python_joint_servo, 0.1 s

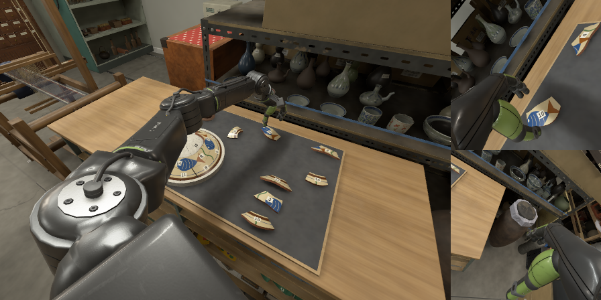R joints 47 94 -6 129 96 -91 39, 334 -353 363, 0 0 -100, 100 0 0, 96, tips 15 -12 123, 21 106 124, 4 106 125, -13 107 122, -28 104 102. L joints 72 42 -69 48 79 -49 -11, 677 384 97, 3 3 -100, -98 22 -2, 64, tips 15 -7 125, 24 -86 126, 7 -86 125, -10 -40 66, -21 -39 59. Torso joints 422. Base. Head 46 46. Camera 79 57 592, 49 50 -72, 71 -70 0
right.servo_j([0.821, 1.636, -0.097, 2.255, 1.671, -1.590, 0.677])
right.gripper.move(0.096)
right.move_thumb(0.015, -0.012, 0.123)
right.move_index(0.021, 0.106, 0.124)
right.move_middle(0.004, 0.106, 0.125)
right.move_ring(-0.013, 0.107, 0.122)
right.move_little(-0.028, 0.104, 0.102)
left.servo_j([1.253, 0.732, -1.201, 0.841, 1.374, -0.862, -0.188])
left.gripper.move(0.064)
left.move_thumb(0.015, -0.007, 0.125)
left.move_index(0.024, -0.086, 0.126)
left.move_middle(0.007, -0.086, 0.125)
left.move_ring(-0.010, -0.040, 0.066)
left.move_little(-0.021, -0.039, 0.059)
torso.move(0.422)
base.move(0.000, 0.000, 0.000)
head.move(0.795, 0.800)

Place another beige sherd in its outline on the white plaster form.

right.servo_j([0.820, 1.635, -0.096, 2.255, 1.670, -1.592, 0.677])
left.servo_j([1.215, 0.703, -1.189, 0.784, 1.385, -0.821, -0.232])
left.move_ring(-0.010, -0.040, 0.065)
head.move(0.793, 0.800)
